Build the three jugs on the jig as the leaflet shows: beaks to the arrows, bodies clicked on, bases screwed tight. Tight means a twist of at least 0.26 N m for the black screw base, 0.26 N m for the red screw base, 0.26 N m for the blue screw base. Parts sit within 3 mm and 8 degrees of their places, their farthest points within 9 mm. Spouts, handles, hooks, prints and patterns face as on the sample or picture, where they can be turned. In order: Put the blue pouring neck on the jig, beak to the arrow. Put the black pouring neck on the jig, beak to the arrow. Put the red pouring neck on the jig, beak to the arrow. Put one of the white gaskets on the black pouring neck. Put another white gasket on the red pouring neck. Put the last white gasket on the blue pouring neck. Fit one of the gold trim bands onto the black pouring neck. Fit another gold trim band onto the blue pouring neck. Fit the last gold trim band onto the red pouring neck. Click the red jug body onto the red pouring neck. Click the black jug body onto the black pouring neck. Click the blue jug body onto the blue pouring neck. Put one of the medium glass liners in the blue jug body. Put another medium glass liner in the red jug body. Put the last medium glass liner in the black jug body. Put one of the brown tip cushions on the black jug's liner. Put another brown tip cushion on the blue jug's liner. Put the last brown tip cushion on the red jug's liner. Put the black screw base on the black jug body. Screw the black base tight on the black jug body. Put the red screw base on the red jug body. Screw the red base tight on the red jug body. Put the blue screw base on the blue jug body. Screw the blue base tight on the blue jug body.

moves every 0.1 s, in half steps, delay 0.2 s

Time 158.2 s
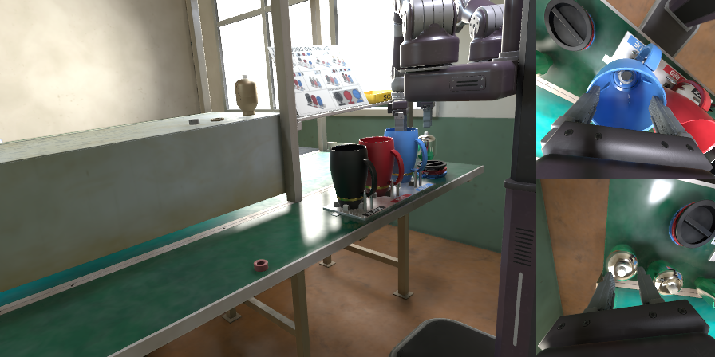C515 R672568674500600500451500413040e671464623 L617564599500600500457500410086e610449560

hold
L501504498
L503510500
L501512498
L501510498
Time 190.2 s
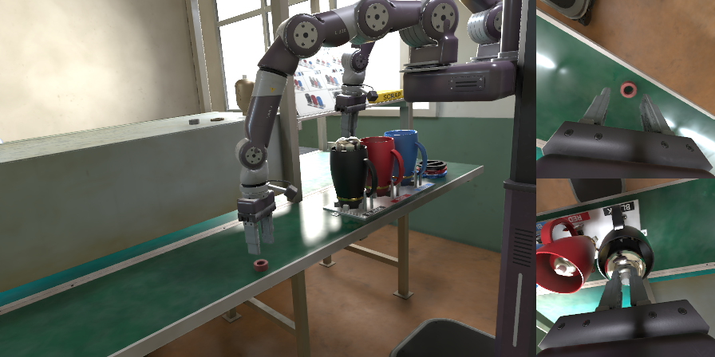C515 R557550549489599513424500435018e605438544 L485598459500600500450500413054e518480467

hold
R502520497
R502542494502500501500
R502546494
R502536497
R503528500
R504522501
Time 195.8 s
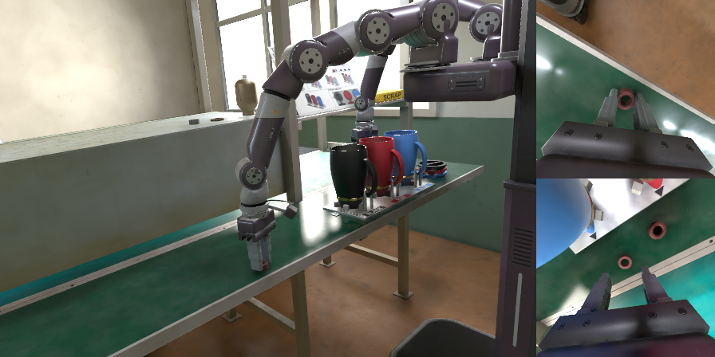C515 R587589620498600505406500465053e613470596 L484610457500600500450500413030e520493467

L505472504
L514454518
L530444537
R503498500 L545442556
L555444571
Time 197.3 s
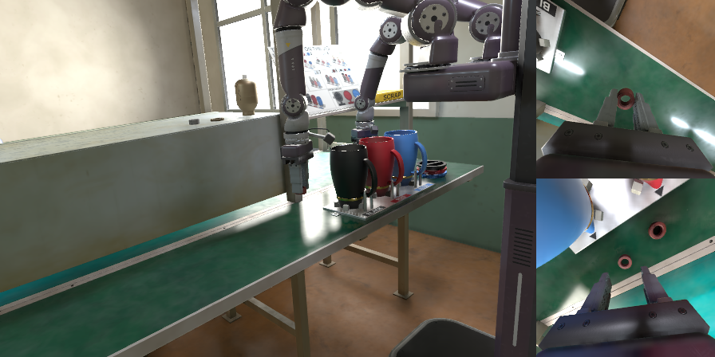C515 R587589620498600505406500465053e613470596 L517574502500600500450500413030e525447500

L560448577
L559448579
L556448579
L554450578
L551456573
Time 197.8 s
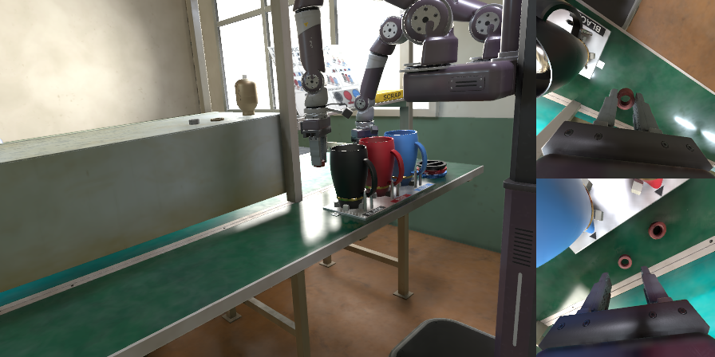C515 R587589620498600505406500465053e613470596 L531562521499600500450499413030e536437516

L547464568
L548476573500500500500
L553488580
L553496577
L545500566
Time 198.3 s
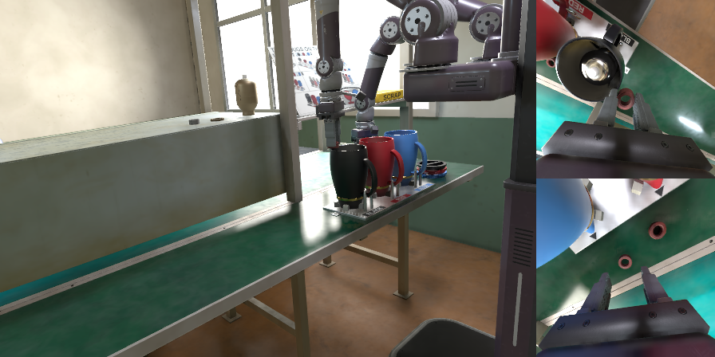C515 R587589620498600505406500465053e613470596 L545554539500600500450500413030e551428530

L534506548
L523512530
L512510514
hold
hold
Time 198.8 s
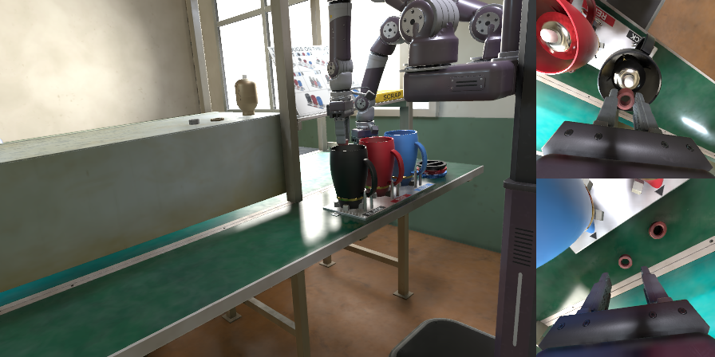C515 R587589620498600505406500465053e613470596 L555556553500600500450500413030e562430541

hold
hold
hold
hold
L508504489
L514508481
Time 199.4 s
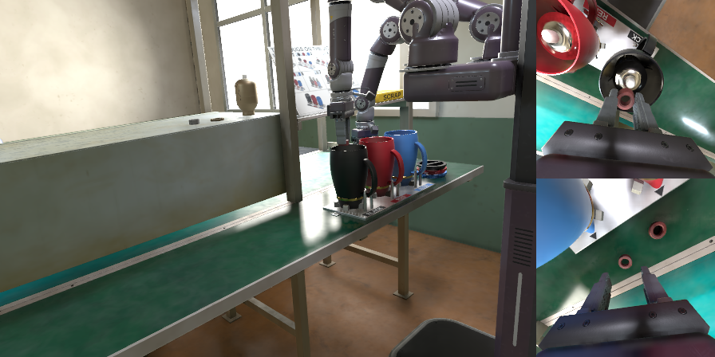C515 R587589620498600505406500465053e613470596 L555556553500600500450500413030e562430541

L514508481
L512508484
L507516490
L504524495
L501526498
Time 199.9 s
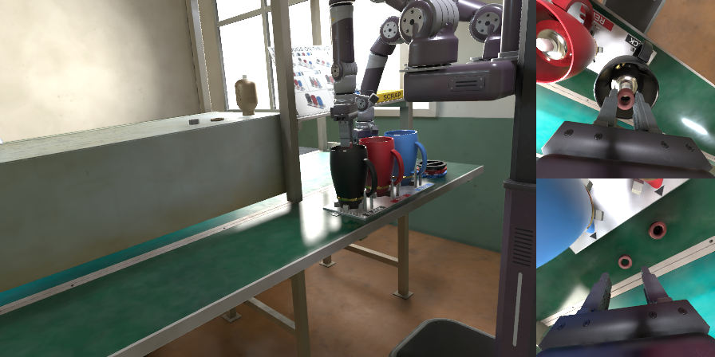C515 R587589620498600505406500465053e613470596 L557558550500600500450500413030e562432542

L501524498
L502524497
L502530497
L501520498
L500512497
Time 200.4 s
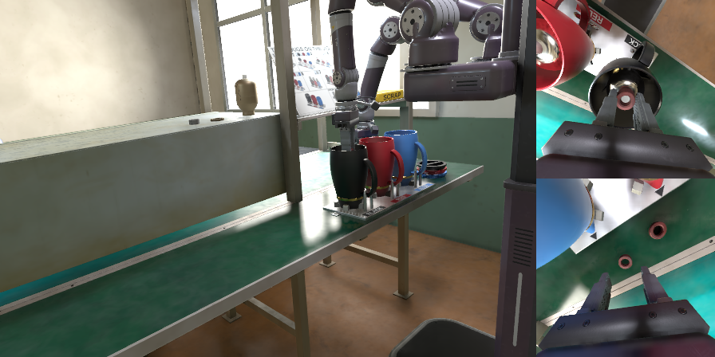C515 R588589620498600505406500465053e613470596 L558564549500600500450500413031e560437545

L500506497500500500505
L500502497
hold
L501502498
hold
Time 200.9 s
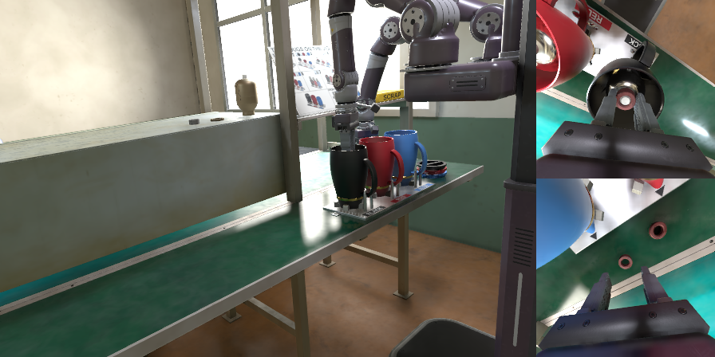C515 R587589620498600505406500465053e613470596 L557565549500600500450500413033e560438545

hold
L501502498500500500516
hold
hold
hold
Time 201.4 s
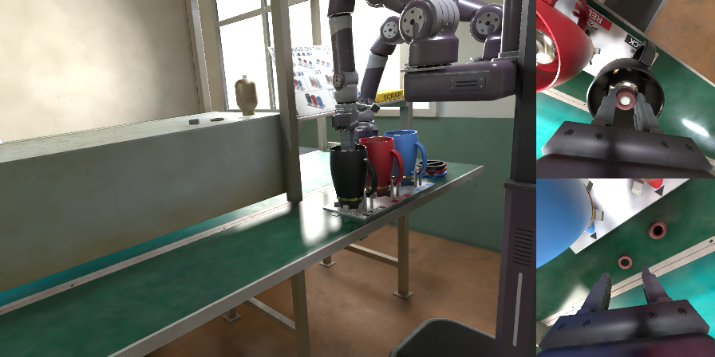C515 R587589620498600505406500465053e613470596 L557565549500600500450500413046e560438545

R502510501 L502486497
R500530507 L502468497
R500550507 L500458500500504500500
R499562504 L498462506500510500500
R500562500 L496468509500520500500
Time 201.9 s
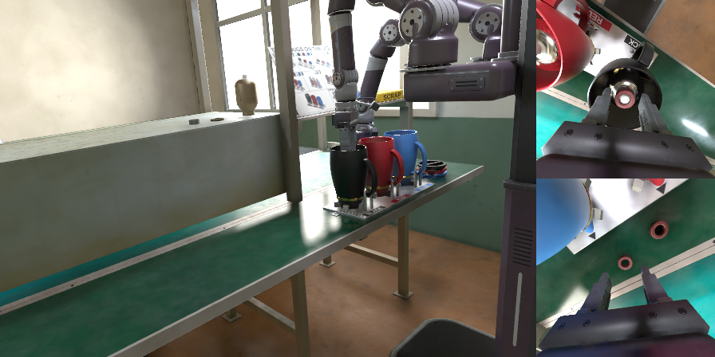C515 R587592621498600504406500465053e613473597 L558562549500600500450500413049e561436544

R500550500 L495474514500528500500
R501538498 L494478515500534500500
R501528498 L494482518500536500500
R501516498 L494484518500536500500
R501506498 L494486518500536500500
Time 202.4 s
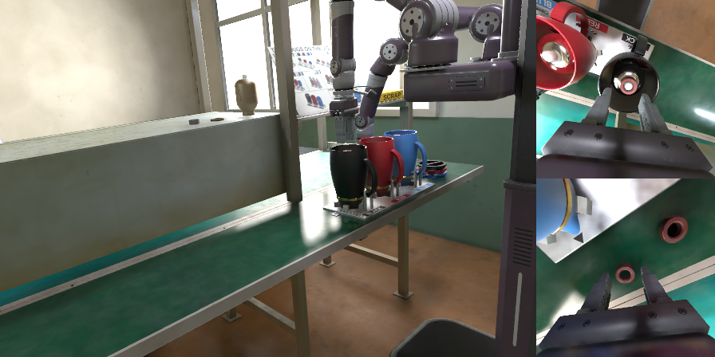C515 R587607622498600504406500465053e613488597 L556554552500600500434500425049e563429540

R501500498500500500477 L492490517500536500500
L492490517500536500500
L494490518500534500500
R501498498502500501496 L494492518500534500500
L492494517500536500503
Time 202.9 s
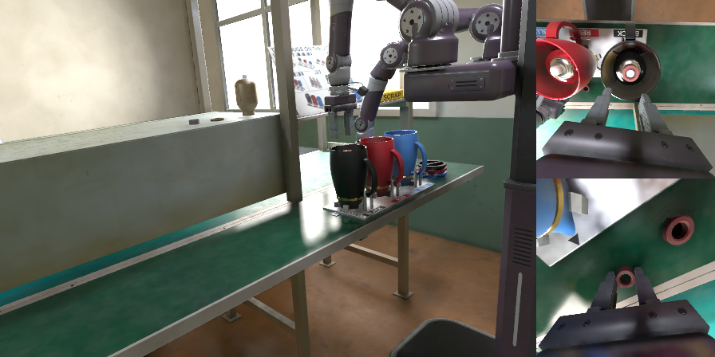C515 R587609622498600504406500465032e613491597 L554551557500600500412500452049e564427540

R501498498500500500490 L492494517500536500500
L495494516500536500500
R501498498500500500504 L495496516500534500500
L497498508500520500500
L499500502
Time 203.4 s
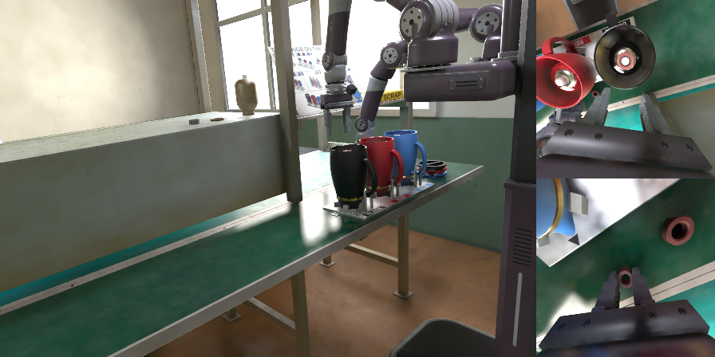C515 R587609622498600505406500465024e613491597 L552550562500600500401500483052e565427540

hold
L501498498
R501494498500500500497 L501498498500500500500
R501482498500500500508
R502468497
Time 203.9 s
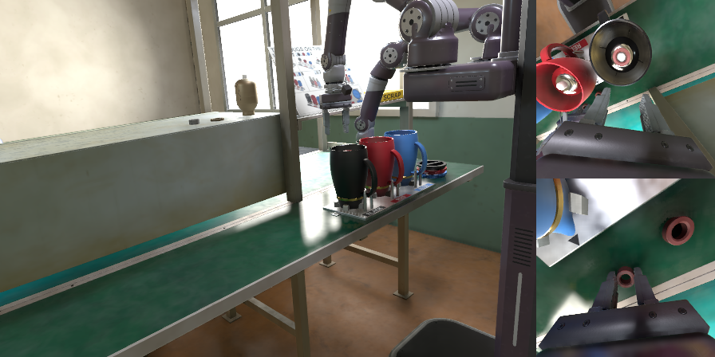C515 R587609622498600505406500465031e613490597 L551550564500600499400500492052e565428541

R506452492
R507436490
R508412493
R508396493
R513388490
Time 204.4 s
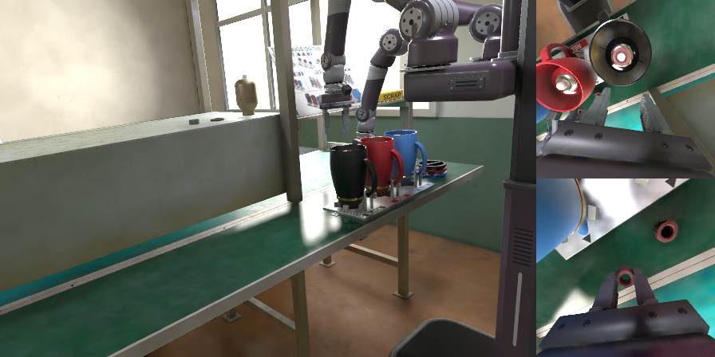C515 R588597620497600505406499465030e612480597 L551550564500600499400500492052e565428541

R521390486497500498500
R530392480495500496500
R532400477495500496500
R530412477495500496500
R526428482
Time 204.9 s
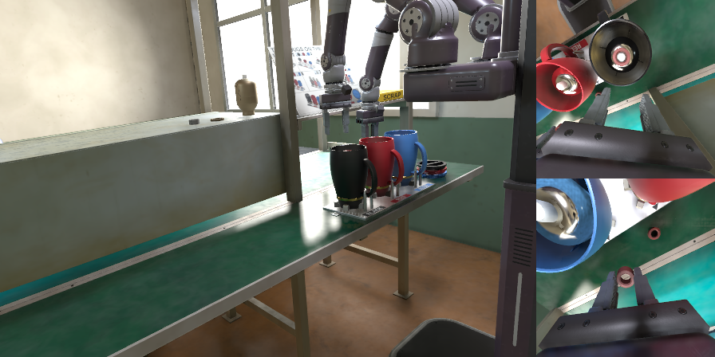C515 R594566616498600504406500465030e619447592 L551550564500600499400500492052e565428541

R521448486497500498500
R523468482
R538482473500500500500
R552492464502500501500
R562498457504500501500
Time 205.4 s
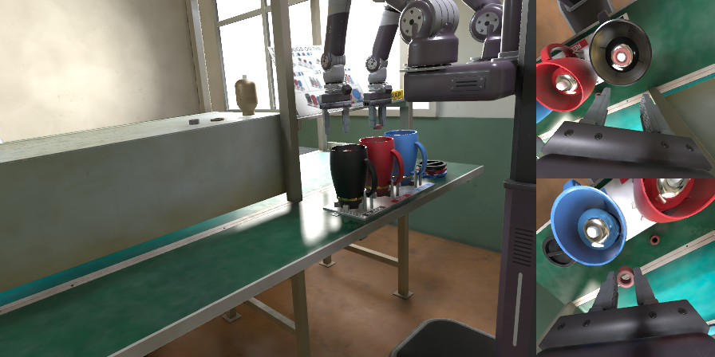C515 R600554612499600502406500465030e624436589 L551550564500600499400500492052e565428541

R558504459504502501500
R543510470
R526512482500500500500
hold
hold
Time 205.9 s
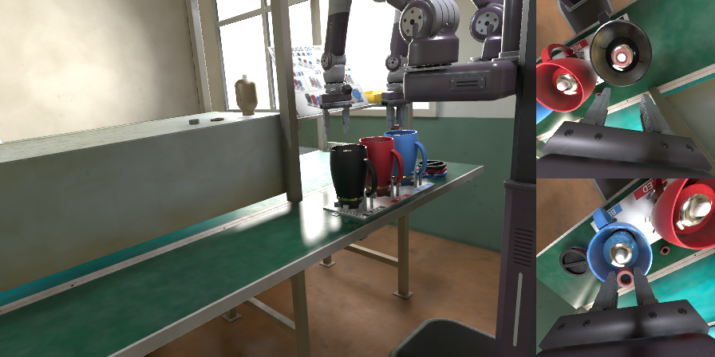C515 R613555603498600504406500466030e629432585 L552550564500600499400500492052e565428541

hold
hold
hold
hold
R501500498
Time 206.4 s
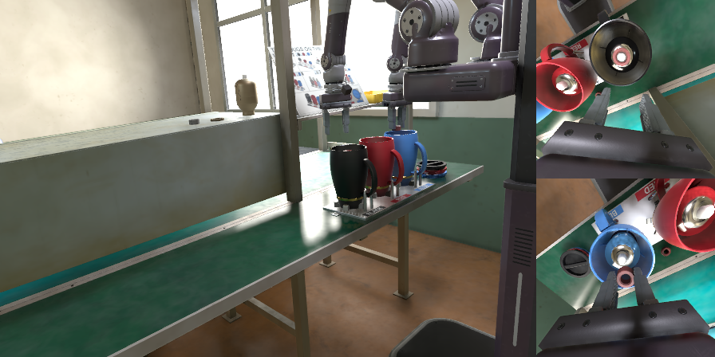C515 R614556603498600504406500465030e629432585 L551550564500600499400500492052e565428541

hold
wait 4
R500498497
hold
hold
hold
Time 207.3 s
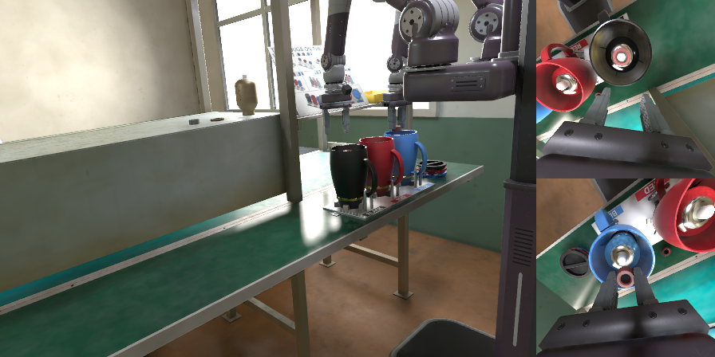C515 R614556602498600504406500465030e629432585 L551550564500600499400500492052e564428541

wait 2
R507504488
R514510478
R514510478
R510510483
R507516490
R504524495
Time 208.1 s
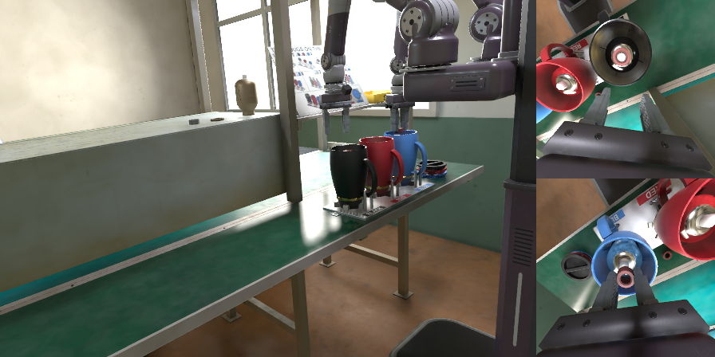C515 R615558599498600504406500465030e629433584 L551550564500600499400500492052e565428541

R501526498
R501524498503500500500
R502528497
R501528498500500500507
R504516498
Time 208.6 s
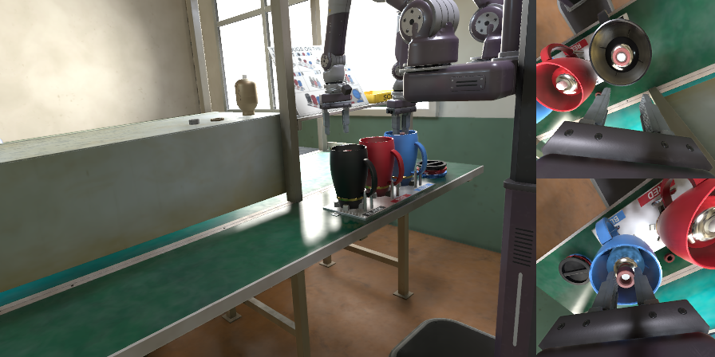C515 R616563598498600505406500465031e630438583 L551550564500600499400500492052e564428541

R504516498498500499505
R504510498
R504506498
R504504498
hold
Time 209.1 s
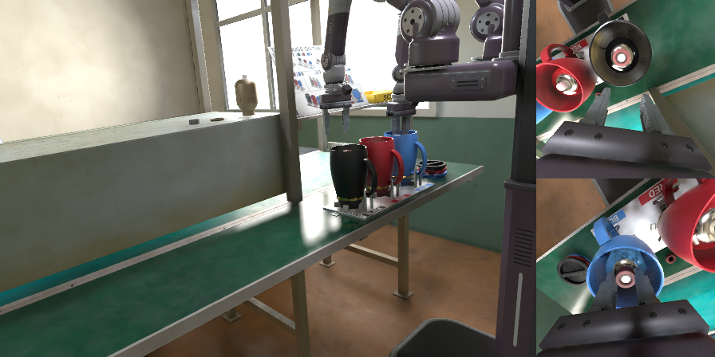C515 R616565598498600506406500465033e630440583 L551550564500600500400500492052e564428541

R504506498500500500500
hold
hold
hold
R504500498
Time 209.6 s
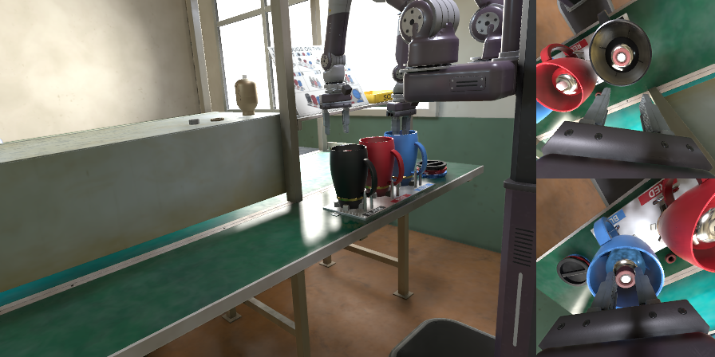C515 R616565598498600506406500465033e630440583 L551550564500600499400500492052e564428541

R504494498
R502494497
hold
R501500496
R502506497
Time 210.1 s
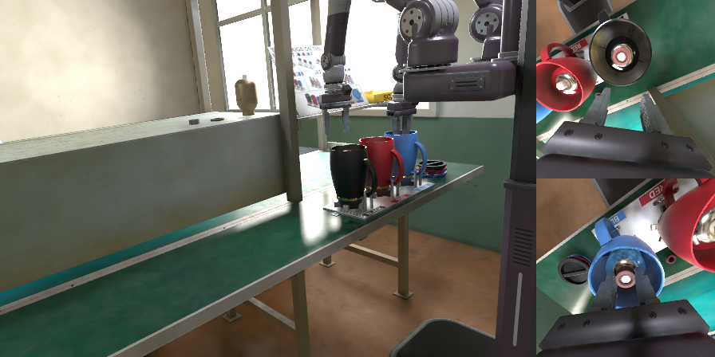C515 R616564598498600505406500465033e630440583 L551550564500600499400500492052e564428541

hold
hold
hold
hold
hold
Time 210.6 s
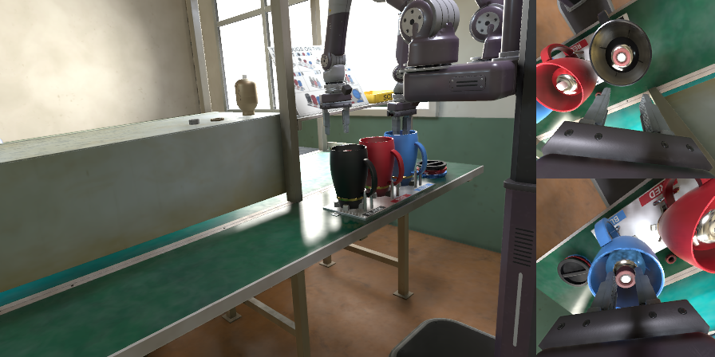C515 R616565598498600505406500465033e630440583 L551550564500600499400500492052e564428541

hold
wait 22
R501504498500500500516
hold
hold
hold
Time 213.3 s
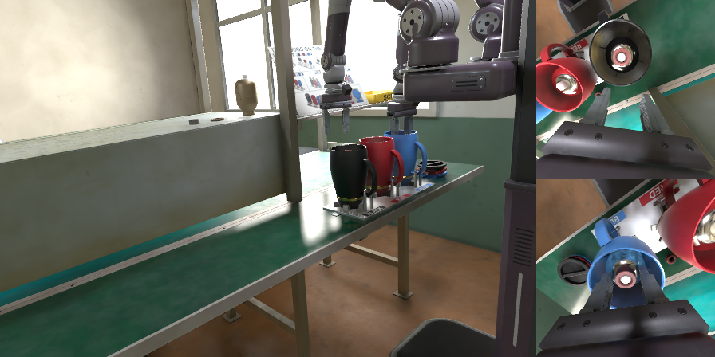C515 R616565598498600505406500465049e630440583 L551550564500600499400500492052e564428541

R502492497 L505500504500502500500
R502474497 L516502522500510500500
R503460500500498500500 L529504542500520500500
R509460504498492499500 L541508563500530500500
R517466508498484499500e500466520 L547510575502534501500e519514522
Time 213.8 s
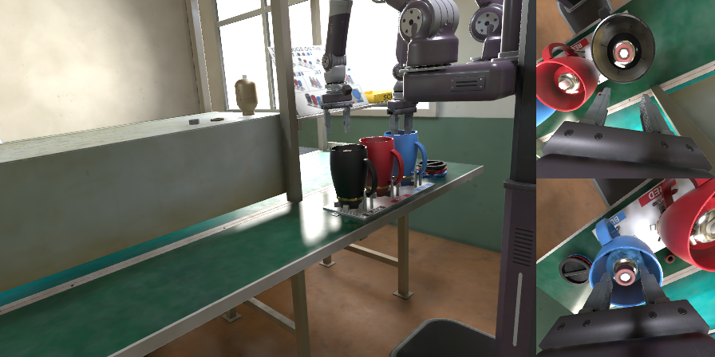C515 R616562598498600505406500465049e630438583 L554550567500600499400500497052e566428542

R525476514498474499500e504472528 L549512579503536500500e536530535
R530486517498466499497 L550512580501536498500e540536537
R531492518500464497500 L551512578500536500500e538538536
R533494520500462497497 L549516574502534501500e536544535
R533496520498462499500 L542526564503530500500e528548533
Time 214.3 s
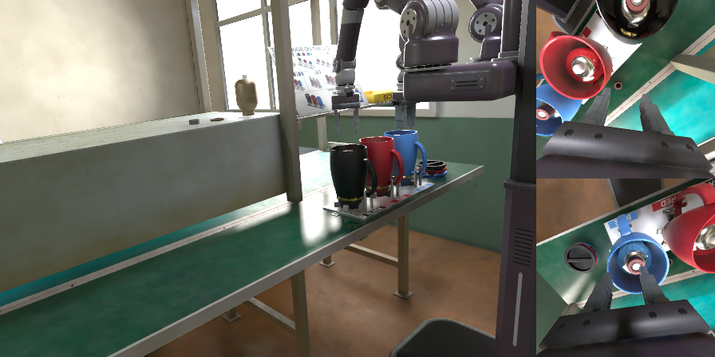C515 R623555602498600504418501443046e633430589 L567554590500600499405500532052e577438553

R531498518497464498500 L533538550501524498500
R530500520500464497500 L519558532501514498500
R531502518500462497500 L508580513501506498500
R531502518500462497500 L503592502503502500500
R532506517498464499496 L501594498
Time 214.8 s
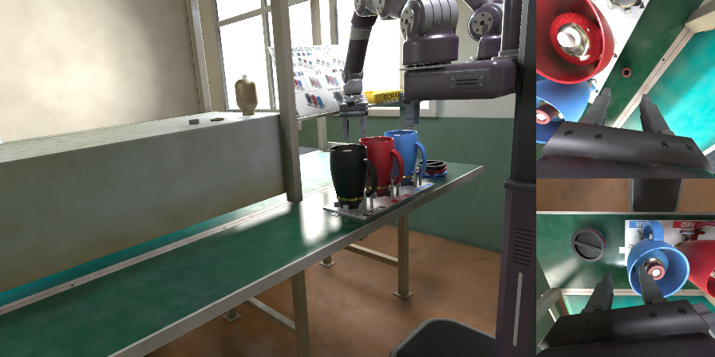C515 R631555607499600502440501420045e636429596 L575564602500600499413501549052e582449560

R531512518498464499500 L500584497
R533518520498462499500 L499570494
R530524520501464498500 L498550496
R531532518501464498500 L498532496
R531540518501464498500 L500514497
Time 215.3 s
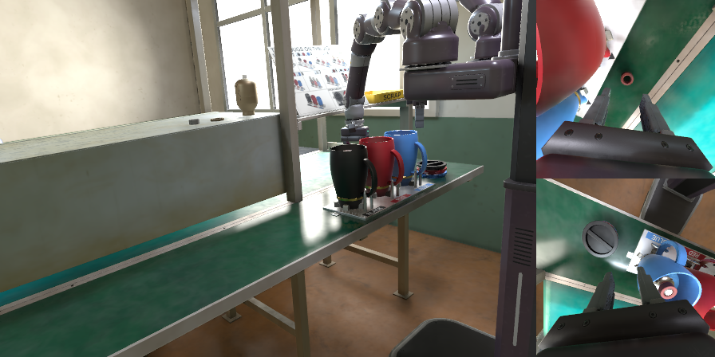C515 R640560614500600500475500403041e644433605 L575588602500600499413500549052e582472564

R533548520500462500496
R533552520500462500500
R531554518502464501500
R531554518503464500500
R530554517503464500497
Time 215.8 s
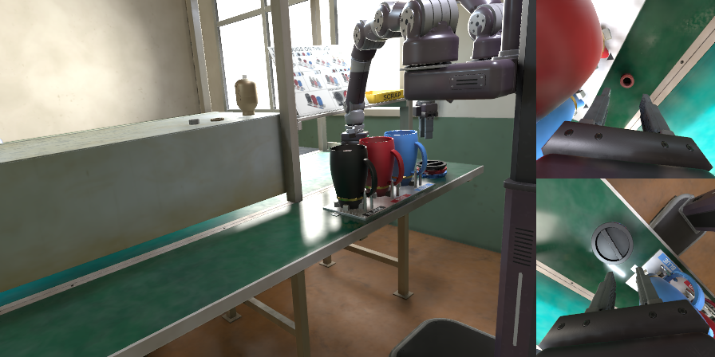C515 R648572619500600499506499400037e650444610 L575590602500600500413500549052e582474564

R525556516501470498500
R520552513501476498500
R511542508503486500500 L500498497
R505528504502494501500
R501512498
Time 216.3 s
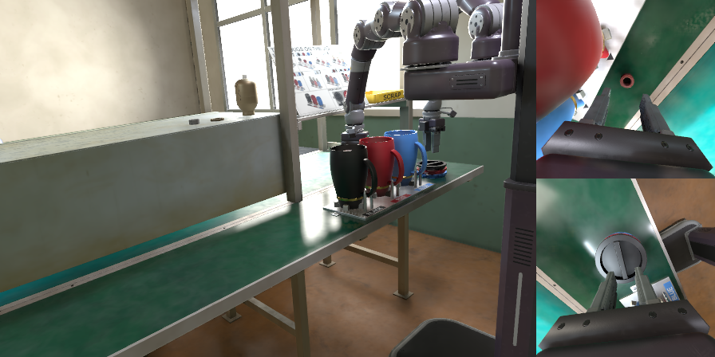C515 R656587623500600500534500406034e657460614 L575590602500600500413500549052e582474564

hold
hold
hold
hold
hold
hold
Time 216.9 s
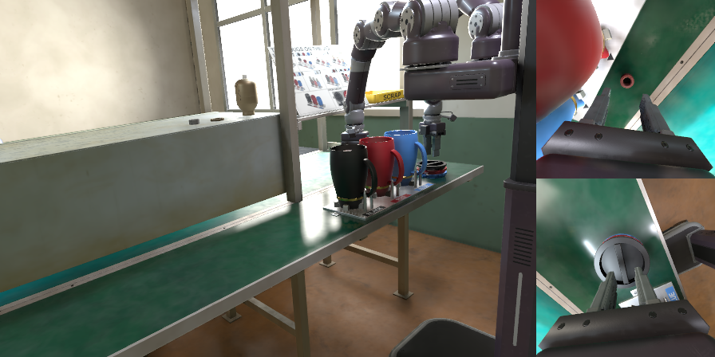C515 R656590624500600500535500406034e658464614 L575589602500600500413500549052e582474564

R500498497
L498498496
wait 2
L495518494
L493542490500502500500
L493560492
L498564496
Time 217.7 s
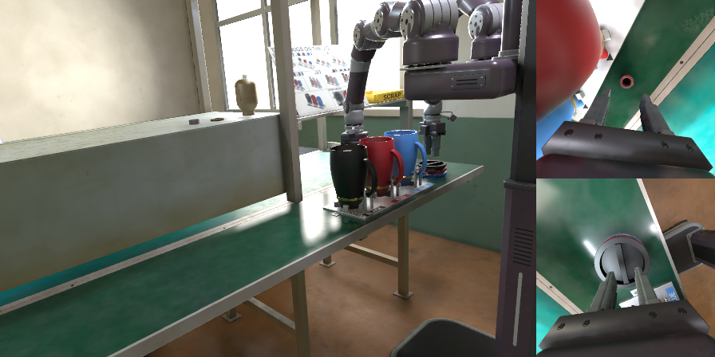C515 R656590624500600500535500406034e657464614 L574591601500600500413500549052e581475564

L500558497
R500498497 L500544497
L500532497
L500522497
L500510497
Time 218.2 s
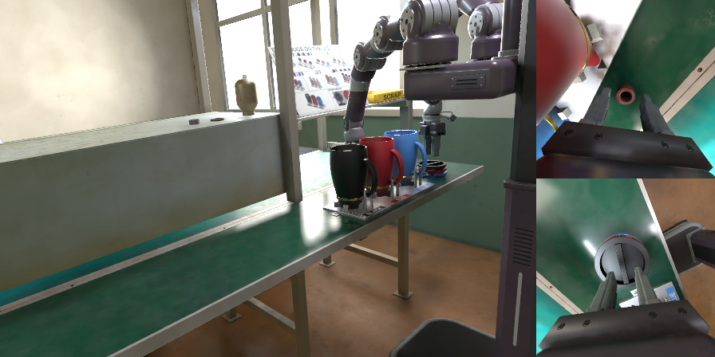C515 R656590624500600500535500406034e657464614 L574607601500600499413500550052e581493562

hold
hold
hold
L500498497501500498477
hold
hold
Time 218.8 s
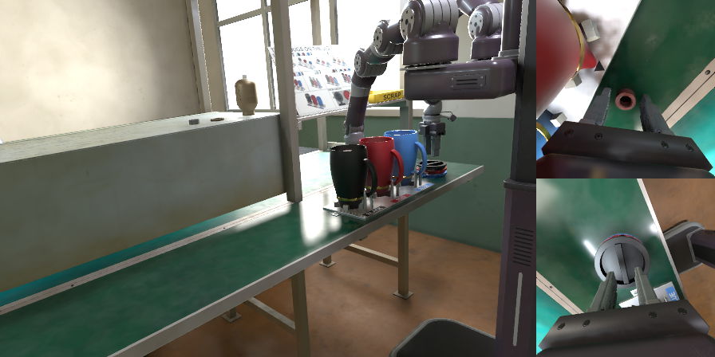C515 R656590624500600500535500406034e657464614 L574610601500600500413500550052e581495562

hold
hold
hold
L501486498
L501470498
L501444498
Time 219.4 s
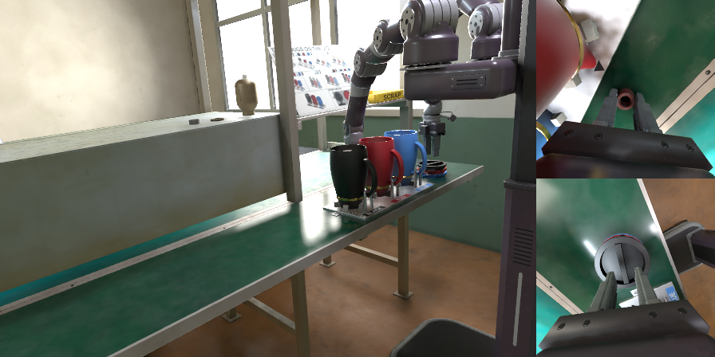C515 R656590624500600500535500406034e657464614 L574610601500600500413500550030e581494562

L500422497
L498402499
L500394497
L500392497
L500392497
